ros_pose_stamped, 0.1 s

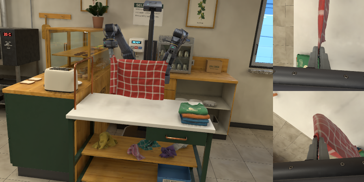R 618 -258 1193, 19 14 -97, -76 65 -5, 3. L 626 189 1192, 17 -28 -94, -98 2 -18, 3. Base. Camera 2503 169 1452, -96 -11 -27, -13 99 6
right_pose: {position: {x: 0.6184, y: -0.2584, z: 1.1933}, orientation: {x: -0.420, y: 0.900, z: 0.025, w: 0.115}}
right_gripper: {position: 0.0025}
left_pose: {position: {x: 0.6255, y: 0.1889, z: 1.1919}, orientation: {x: 0.682, y: -0.712, z: 0.162, w: 0.035}}
left_gripper: {position: 0.0028}
base: {forward: 0.0000, left: 0.0000, turn_left: 0.000}

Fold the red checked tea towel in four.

right_pose: {position: {x: 0.6393, y: -0.2594, z: 1.1883}, orientation: {x: -0.417, y: 0.898, z: 0.011, w: 0.141}}
right_gripper: {position: 0.0027}
left_pose: {position: {x: 0.6470, y: 0.1889, z: 1.1871}, orientation: {x: 0.678, y: -0.715, z: 0.172, w: 0.007}}
left_gripper: {position: 0.0047}
base: {forward: 0.0000, left: -0.0002, turn_left: 0.000}
